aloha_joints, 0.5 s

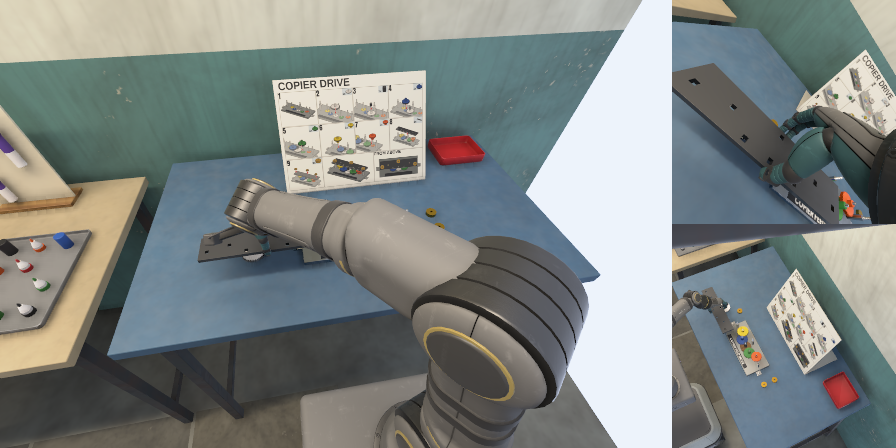R joints -18 2 20 111 -35 41 58, 437 221 104, 0 0 -100, 100 1 0, 53, tips 13 7 105, 20 73 106, 6 73 105. Torso joints 441. Base. Head -9 47. Camera 18 146 573, 68 -11 -73, -16 -99 0
[-0.317, 0.033, 0.342, 1.942, -0.606, 0.722, 1.020, 0.66, 0.013, 0.007, 0.105, 0.020, 0.073, 0.106, 0.006, 0.073, 0.105, 0.441, 0.000, 0.000, 0.000, -0.161, 0.814]

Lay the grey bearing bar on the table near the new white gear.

[-0.567, 0.293, 0.447, 1.762, -0.867, 0.903, 1.455, 0.47, 0.014, 0.024, 0.103, 0.020, 0.064, 0.105, 0.005, 0.064, 0.104, 0.441, 0.000, 0.000, 0.000, -0.161, 0.814]
